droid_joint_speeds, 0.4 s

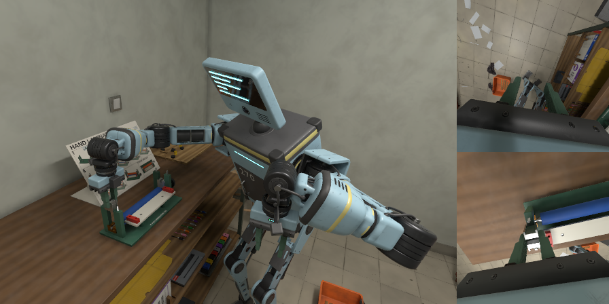R joints 118 21 -79 59 -96 101 98, 641 -183 157, 1 -2 -100, -87 -49 0, 23. L joints 127 71 -75 123 107 -109 -94, 380 338 221, 0 0 -100, 51 -86 0, 48. Torso joints 416. Base. Camera 799 666 719, -57 -71 -41, -79 61 5

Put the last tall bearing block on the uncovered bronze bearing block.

[-0.09, 0.02, -0.02, 0.05, -0.04, -0.09, 0.02, 1.00, 0.00, 0.00, 0.00, 0.00, 0.00, 0.00, 0.00, 0.56, 0.000, 0.000, 0.000, 0.000]
